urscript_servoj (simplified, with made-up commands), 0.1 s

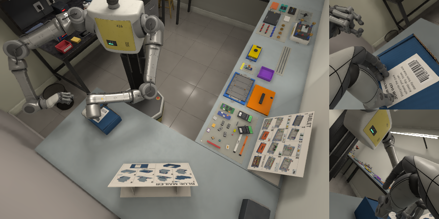R joints 69 62 -122 73 3 94 32, 470 -285 153, -37 60 -71, -37 61 71, 7, tips 17 34 122, 18 68 124, 7 47 80, -11 43 71. L joints 50 10 -48 86 72 -81 -46, 553 -119 89, 1 1 -100, 37 93 1, 36, tips 14 -24 134, 25 -77 135, 7 -77 134, -11 -43 71. Torso joints 811. Base. Camera 972 430 1092, -48 -7 -87, -15 99 0
right: servoj([1.2052, 1.0865, -2.1299, 1.2679, 0.0565, 1.6332, 0.5662])
right: rq_move(239)
right: set_thumb([0.017, 0.034, 0.122])
right: set_index([0.018, 0.068, 0.124])
right: set_middle([0.007, 0.047, 0.080])
right: set_ring([-0.011, 0.043, 0.071])
left: servoj([0.8733, 0.1788, -0.8345, 1.5009, 1.2575, -1.4121, -0.8013])
left: rq_move(165)
left: set_thumb([0.014, -0.024, 0.134])
left: set_index([0.025, -0.077, 0.135])
left: set_middle([0.007, -0.077, 0.134])
left: set_ring([-0.011, -0.043, 0.071])
set_torso([0.811])
set_base([0.000, 0.000, 0.0000])

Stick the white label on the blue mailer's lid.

right: servoj([1.2044, 1.0829, -2.1300, 1.2597, 0.0589, 1.6394, 0.5675])
right: set_index([0.019, 0.068, 0.123])
right: set_middle([0.006, 0.047, 0.079])
left: servoj([0.8722, 0.1721, -0.8482, 1.4783, 1.2348, -1.4020, -0.7953])
left: rq_move(153)
left: set_index([0.025, -0.080, 0.136])
left: set_middle([0.006, -0.083, 0.137])
left: set_ring([-0.011, -0.044, 0.071])
set_torso([0.810])
set_base([0.000, 0.000, -0.0004])
